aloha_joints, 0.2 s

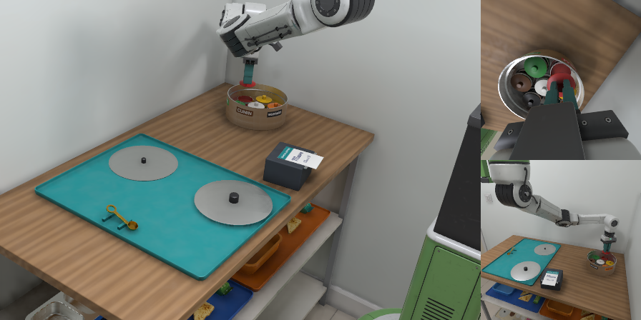R joints 9 57 66 55 -50 -88 -91, 786 -380 115, 0 0 -100, 56 -83 0, 12. Torso joints 563. Base. Camera -204 1237 893, 45 -74 -50, -82 -56 10
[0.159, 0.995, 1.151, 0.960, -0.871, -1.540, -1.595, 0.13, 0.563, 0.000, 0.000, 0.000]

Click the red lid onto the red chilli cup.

[0.163, 0.993, 1.149, 0.946, -0.869, -1.531, -1.588, 0.08, 0.563, 0.000, 0.000, 0.000]
